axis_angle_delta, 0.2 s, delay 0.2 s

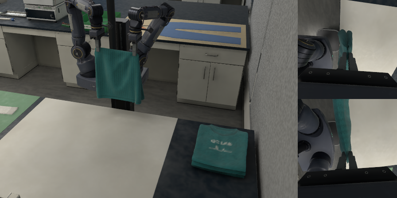R 273 29 439, 8 2 -100, 100 0 9, 7. L 274 255 438, 8 -3 -100, 100 0 8, 6. Base. Camera 1796 743 1128, -82 -22 -53, -26 97 0

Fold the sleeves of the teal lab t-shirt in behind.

right position: 0.9 0.4 0.0; rotation: 0.98 0.16 0.08 4.5; gripper: 0.4
left position: 0.8 -2.6 0.0; rotation: -0.99 0.16 -0.01 4.9; gripper: 0.4
base: 0.0 0.0 0.0
